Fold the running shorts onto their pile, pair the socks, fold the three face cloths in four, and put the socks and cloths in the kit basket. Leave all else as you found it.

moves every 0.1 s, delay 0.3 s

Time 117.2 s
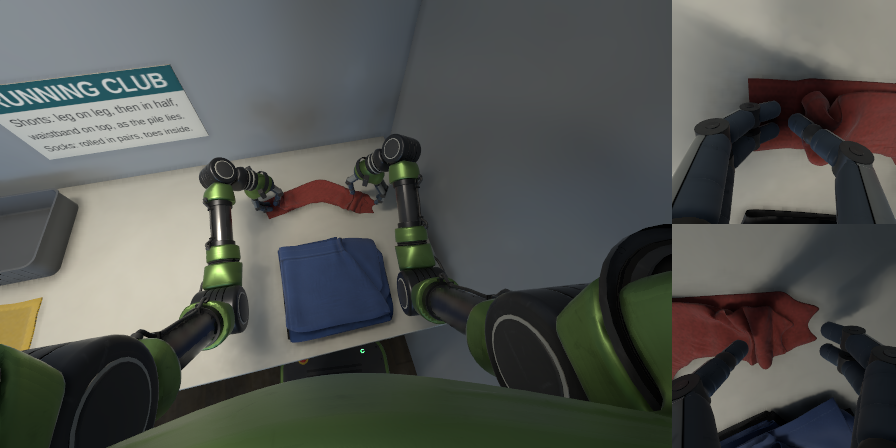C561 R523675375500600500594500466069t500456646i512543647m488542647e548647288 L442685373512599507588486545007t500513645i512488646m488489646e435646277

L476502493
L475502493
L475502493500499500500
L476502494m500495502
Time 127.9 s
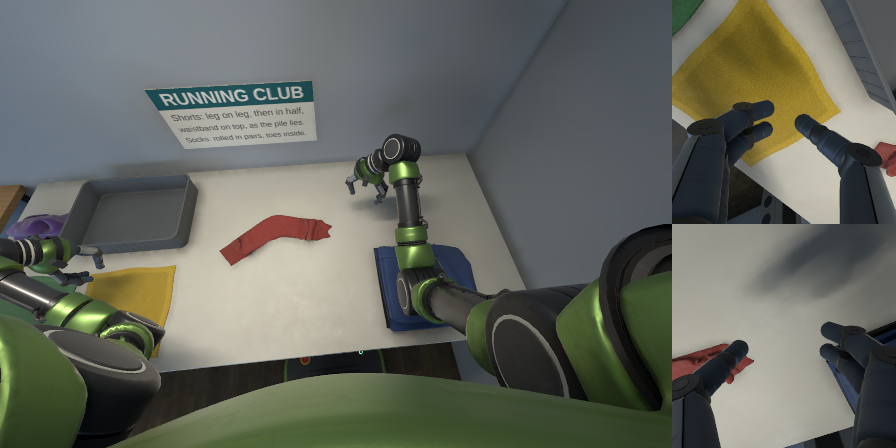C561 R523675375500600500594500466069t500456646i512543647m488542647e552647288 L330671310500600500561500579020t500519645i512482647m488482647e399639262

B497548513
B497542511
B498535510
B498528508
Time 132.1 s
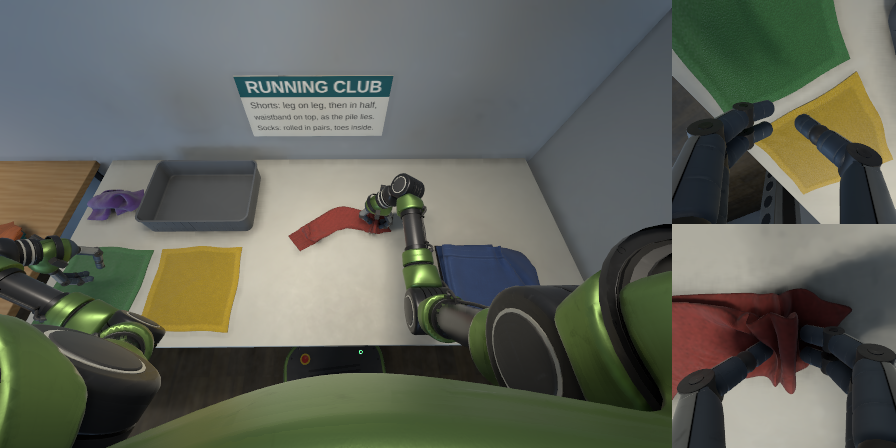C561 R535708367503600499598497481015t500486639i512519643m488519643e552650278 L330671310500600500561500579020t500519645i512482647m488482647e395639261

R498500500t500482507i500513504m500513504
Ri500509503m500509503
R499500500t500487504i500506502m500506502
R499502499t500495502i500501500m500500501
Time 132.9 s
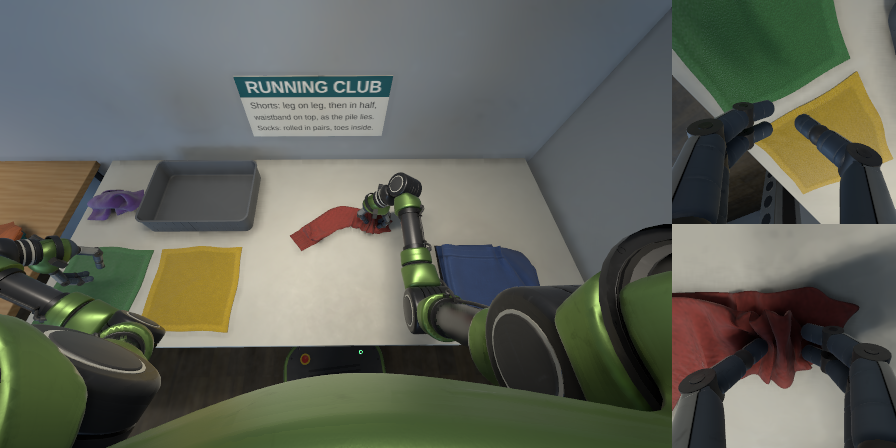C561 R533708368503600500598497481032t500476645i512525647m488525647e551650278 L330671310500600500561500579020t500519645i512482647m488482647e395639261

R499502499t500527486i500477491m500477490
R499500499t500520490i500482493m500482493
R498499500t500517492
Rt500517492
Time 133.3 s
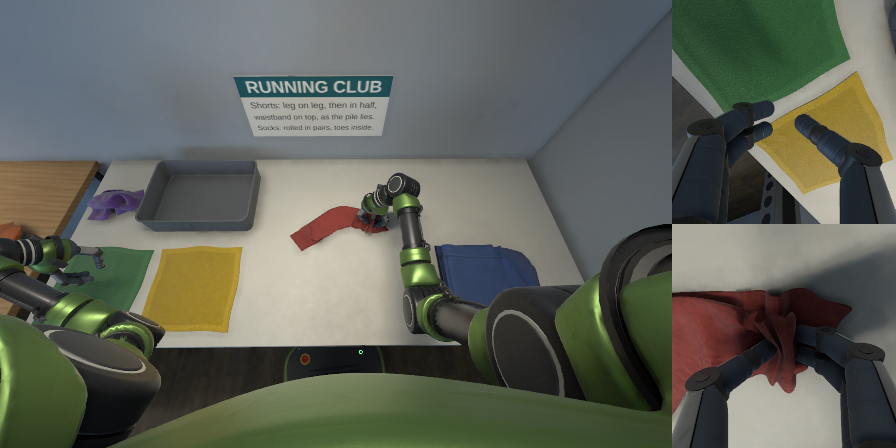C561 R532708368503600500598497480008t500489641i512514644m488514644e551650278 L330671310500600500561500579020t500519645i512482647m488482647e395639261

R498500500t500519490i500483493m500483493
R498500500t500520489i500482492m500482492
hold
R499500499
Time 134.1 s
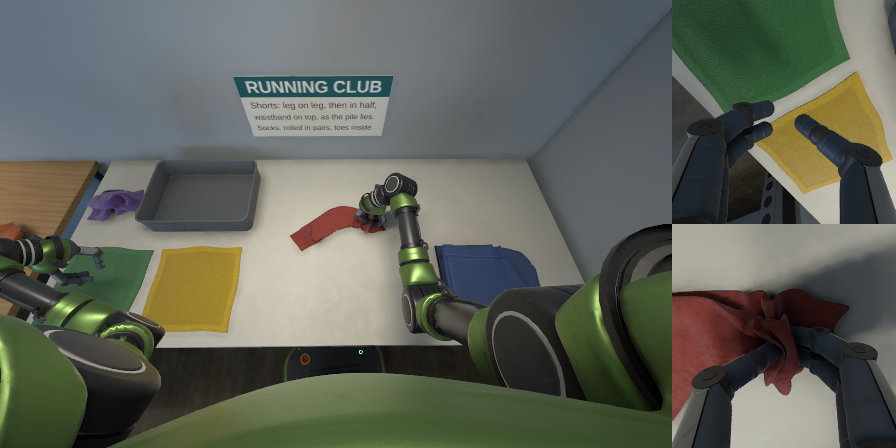C561 R530708368503600499598497480003t500492640i512512644m488511644e550650279 L330671310500600500561500579020t500519645i512482647m488482647e395639261

hold
hold
Rt500521488m500481491
Ri500481491
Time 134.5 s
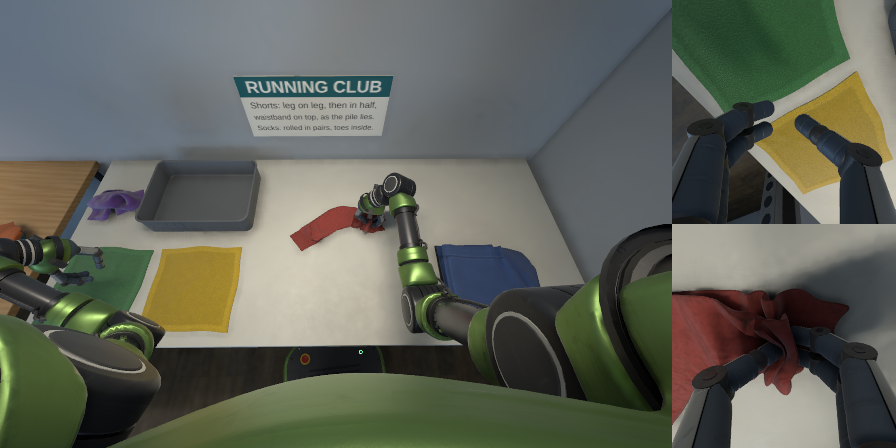C561 R529709368503600499598497480003t500492640i512512644m488511644e550650279 L330671310500600500561500579020t500519645i512482647m488482647e395639261

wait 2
R500499499499500497500
R499497500499500493500
R497495500498500488500
R496493500497500484500
R496493500497500482500
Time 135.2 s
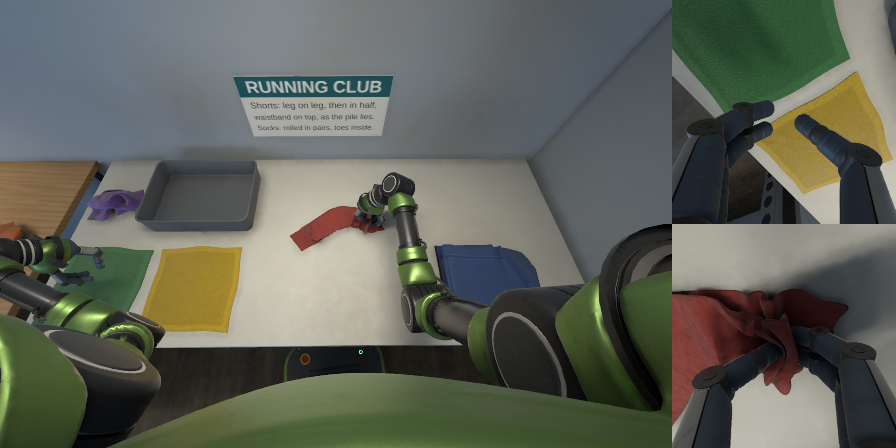C561 R529708368505600499598495480002t500492641i512511644m488511644e550650279 L330671310500600500561500579020t500519645i512482647m488482647e395639261

R496493500496500481500
R496494501497500481500m500480491
R495495500496500481500i500480491
R495496500497500481500
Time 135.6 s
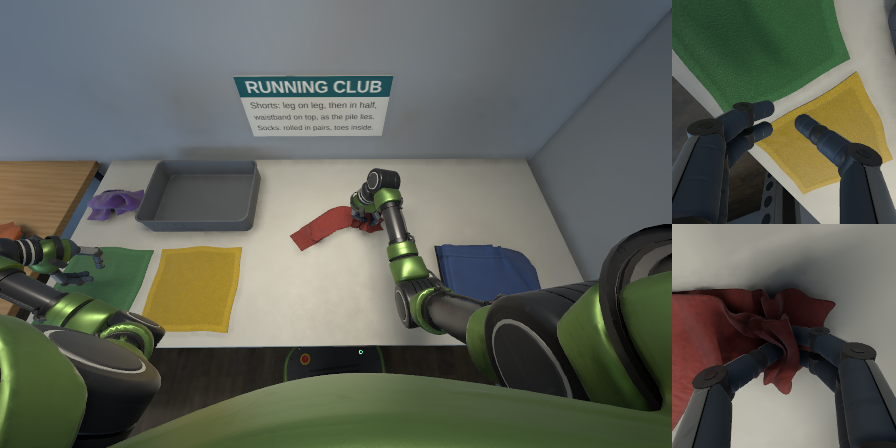C561 R528707368522598496596478481002t500492640i512512644m488511644e547649282 L330671310500600500561500579020t500519645i512482647m488482647e395639261

R495496500496500482500m500479490
R495496501497500482500t500521488
R495497501497500482500i500479490
R495498500497500481500
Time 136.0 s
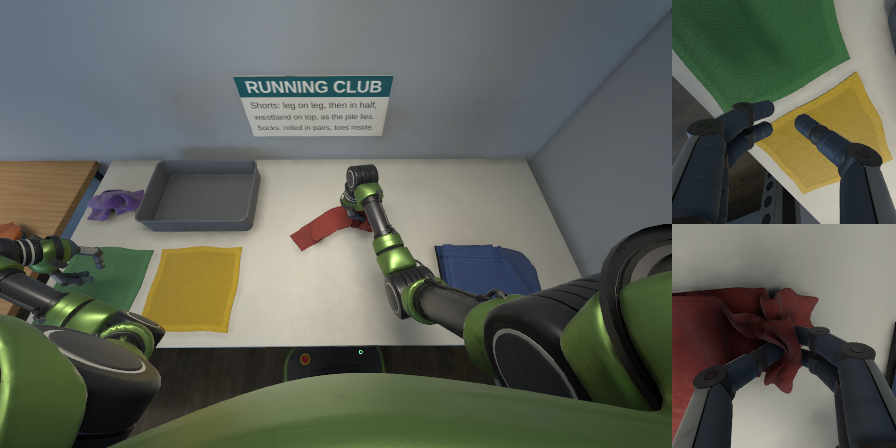C561 R526705369547588491586452483002t500493640i512512645m488512645e542646287 L330671310500600500561500579020t500519645i512482647m488482647e395639261

R494498500496500481500m500478489
R494498500496500481500
R494498501496500482500
R494499500497500482500
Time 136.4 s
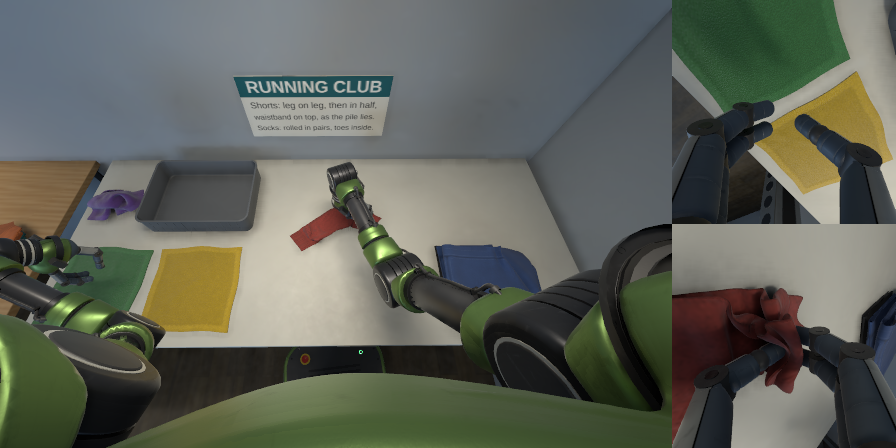C561 R525704369566574487573433485001t500494640i512512645m488512646e535642293 L330671310500600500561500579020t500519645i512482647m488482647e395639261

R495499501497499482500t500520489
R495500500497499483500
R496499500497500485500
R497500500498500489500
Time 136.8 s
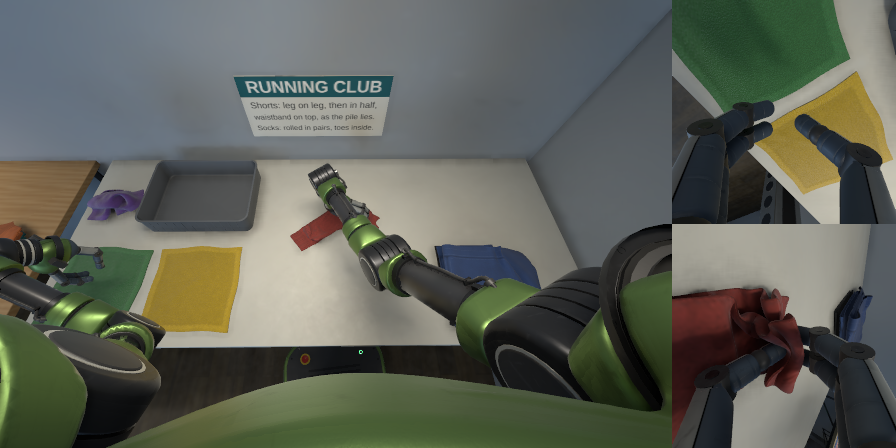C561 R523703369581556484555417489001t500494640i512513646m488512646e527636301 L330671310500600500561500579020t500519645i512482647m488482647e395639261

R499499499499500493500
hold
R502499497i500477488
R502499497
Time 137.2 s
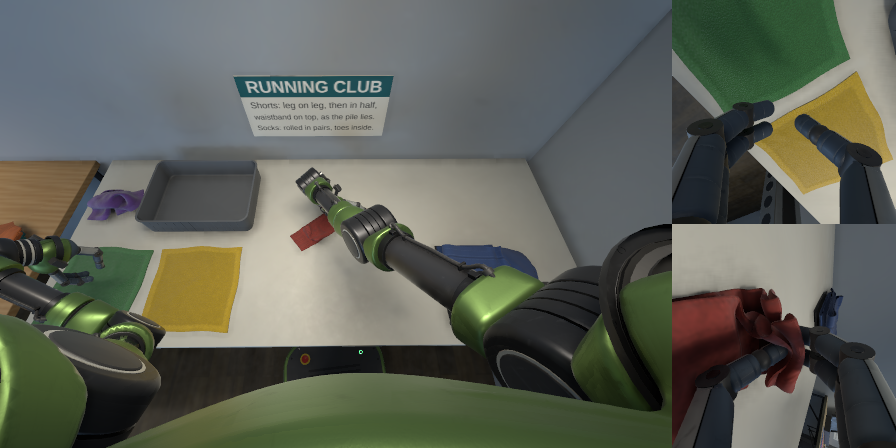C561 R522703370589542482541409492001t500495640i512513646m488513646e517622312 L330671310500600500561500579020t500519645i512482647m488482647e395639261

hold
hold
hold
hold
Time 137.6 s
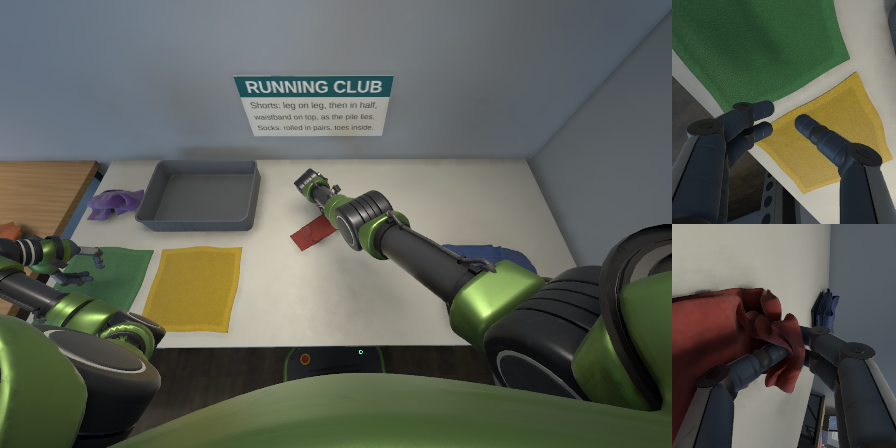C561 R521703370590539482538408492001t500495639i512513646m488513646e514616316 L330671310500600500561500579020t500519645i512482647m488482647e395639261

Rt500514493i500481491m500480491
Rt500510496i500484493m500484493e502505497
R503498497t500509497i500486494m500486494
Rt500501501i500493497m500492497
R504498497t500489505i500502500m500503500
R503497498500500501500t500486505i500506500m500506500
R503497497t500483504i500510501m500510500
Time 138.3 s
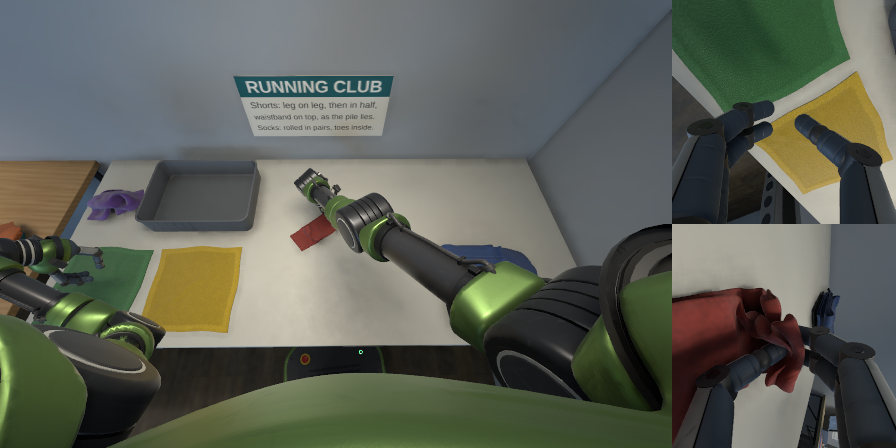C561 R521703370590539482539408492001t500495640i512513646m488513646e515618315 L330671310500600500561500579020t500519645i512482647m488482647e395639261

R502497498501500502500t500486502i500508501m500508500
R502497498500500502500t500487500i500506500m500506500
R502497498500500502500t500489500i500504500m500504500
R501497498500500503500t500489499i500505500m500505500
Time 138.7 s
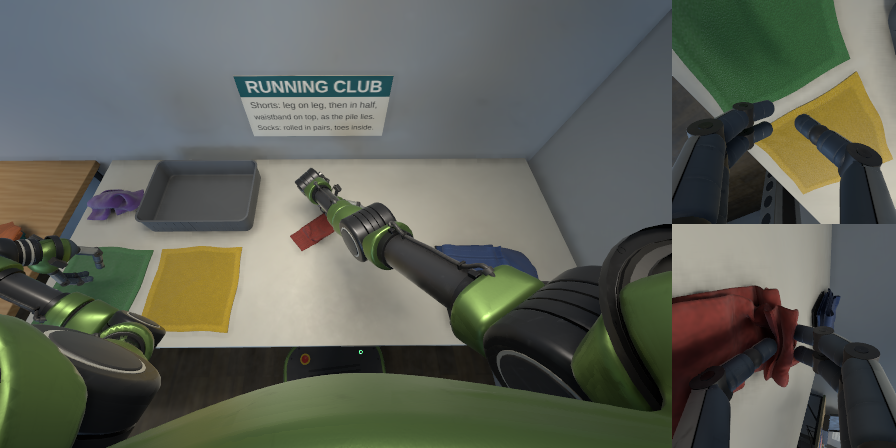C561 R522702370590540482539408492019t500482645i512518646m488518646e517622312 L330671310500600500561500579020t500519645i512482647m488482647e395639261

R499497499501500504500t500492500
R496497499502499506500t500492499i500506500m500505500
R492495500502499509500t500494500i500504500
R490494501503500513500t500493500i500505500m500505500
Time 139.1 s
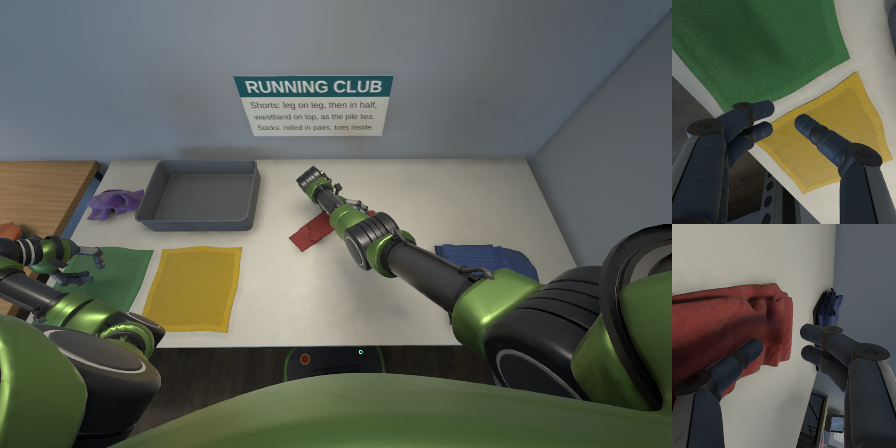C561 R522701370589543482542410492036t500471646i512524647m488524646e519626309 L330671310500600500561500579020t500519645i512482647m488482647e395639261

R490493501503500517500
R494493501504500520500t500495500i500505500m500505500
R499492499504500521500t500501500
R503492499504500522500i500504500m500504500
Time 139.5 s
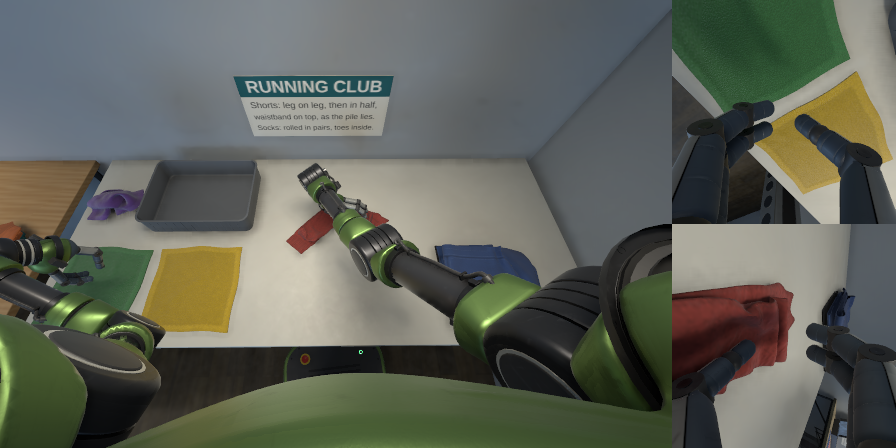C561 R519700370583553484552415490050t500463645i512530647m488529646e522632304 L330671310500600500561500579020t500519645i512482647m488482647e395639261

R504492498504500522500t500504500
R505493499504500522500t500501500i500503500m500503500
R506493498504500521500
R507494498504500521500i500502500m500502500
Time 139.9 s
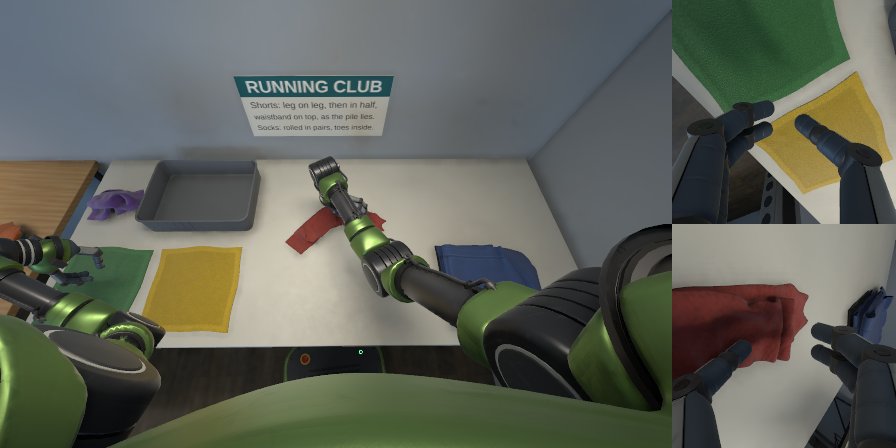C561 R517698371567573487572432486057t500460645i512534647m488534646e530639297 L330671310500600500561500579020t500519645i512482647m488482647e395639261

R508494498504500521500
R509494498504500521500
R509495498503500519500
R509496498503500516500t500499500i500501500m500501500
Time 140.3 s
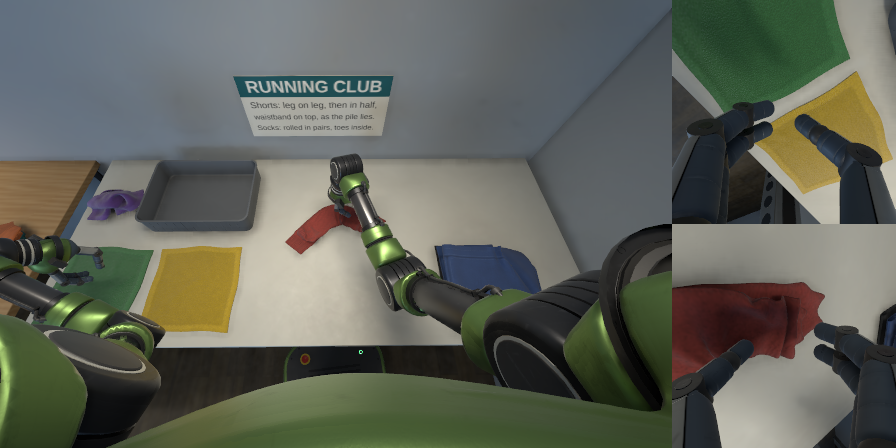C561 R518696370545589492587454483058t500462645i512537647m488537646e538644291 L330671310500600500561500579020t500519645i512482647m488482647e395639261

R507497498502500512500
R505497498502500509500
hold
R502499499
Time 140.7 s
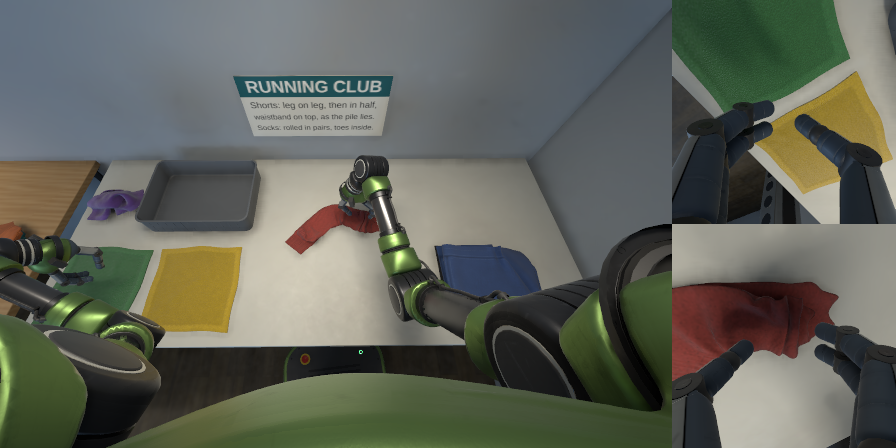C561 R520695370523597496595477482059t500462645i512537647m488537646e544647286 L330671310500600500561500579020t500519645i512482647m488482647e395639261

hold
hold
hold
hold
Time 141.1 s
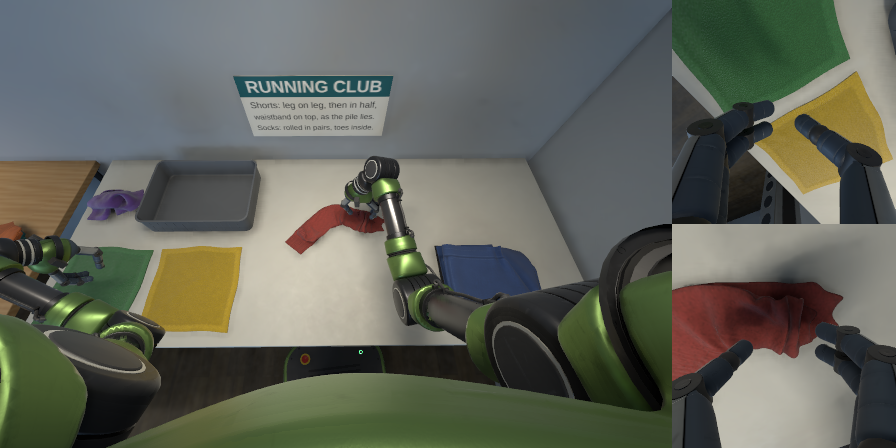C561 R521694370515599498597485481060t500461645i512538647m488538646e546648284 L330671310500600500561500579020t500519645i512482647m488482647e395639261

R502500499
R502501499
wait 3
R504499499500500501500t500501500i500499500
R507499498500500502500t500506500i500496500m500496500
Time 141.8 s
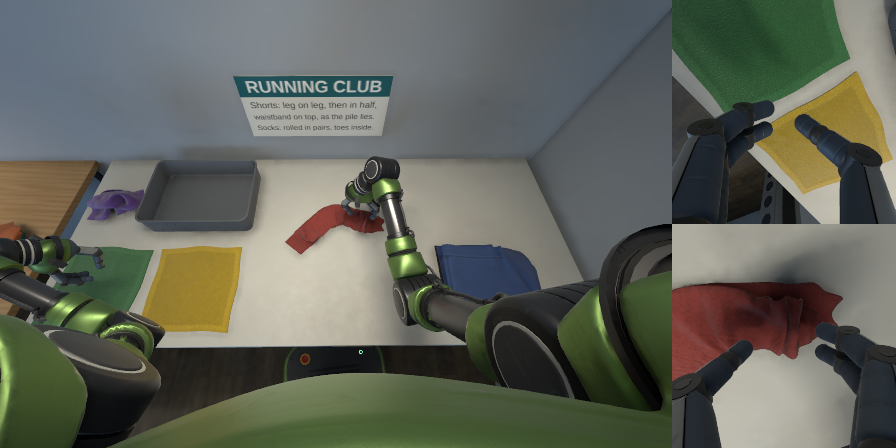C561 R521695370515599497597484481060t500461645i512538647m488538646e546648284 L330671310500600500561500579020t500519645i512482647m488482647e395639261

R512499497500500503500t500503500i500497500m500497500
R514499496500500504500t500508499i500494499m500494499
R516499496501499504500t500518496i500485498m500485498
R516499496501499504500t500505500i500495500m500495500
R516499496501499504500t500501501m500499501
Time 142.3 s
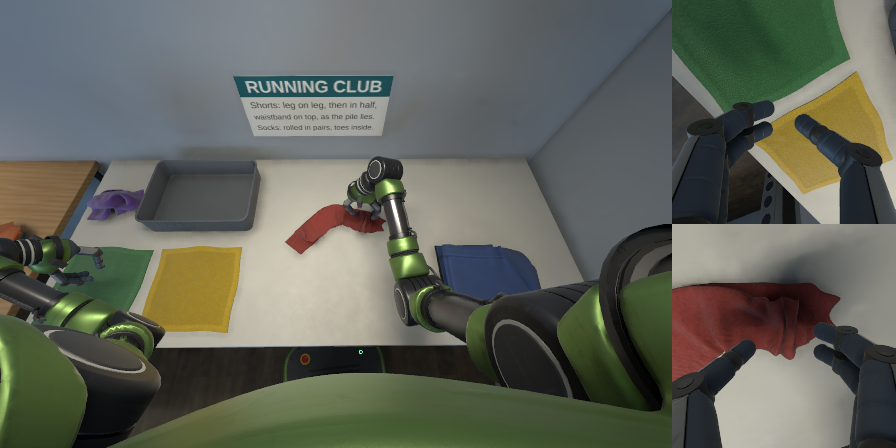C561 R523695369513599497597486481054t500464645i512535647m488536646e547648283 L330671310500600500561500579020t500519645i512482647m488482647e395639261

R516499496501500505500t500504500i500496500m500496500
R515499496501500504500t500500501i500499500m500499500
R513499497500500504500t500505499i500495499m500495499
R510499498t500497502i500501501m500500501
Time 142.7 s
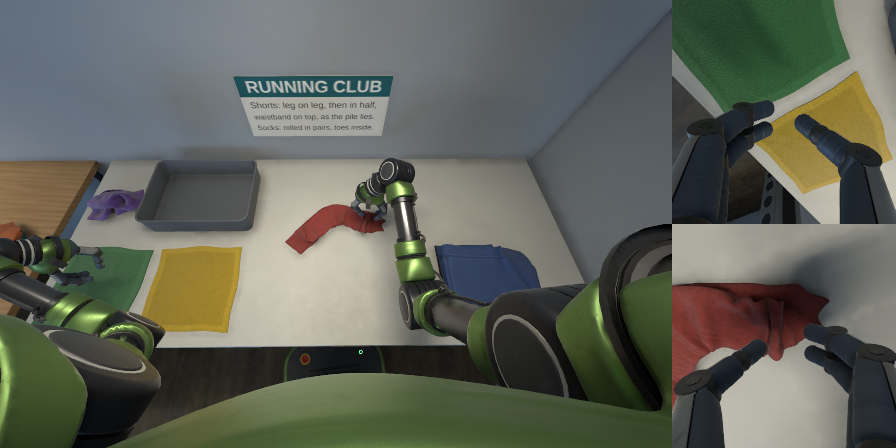C561 R528694368508600498598491482037t500473644i512528646m488528646e549649281 L330671310500600500561500579020t500519645i512482647m488482647e395639261

R508499498500500502500t500497501i500501501
Rt500497501
R503500499
R502500499
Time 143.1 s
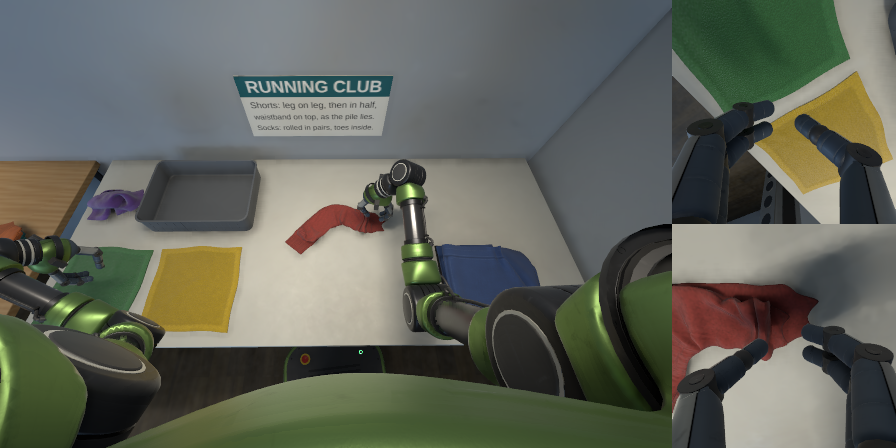C561 R533694367504600499598496482032t500476645i512525646m488525646e551650279 L330671310500600500561500579020t500519645i512482647m488482647e395639261

hold
hold
R501500499
R501505499e500504501 L502504499e500505501
R501513499e500513501 L502512499e500513501
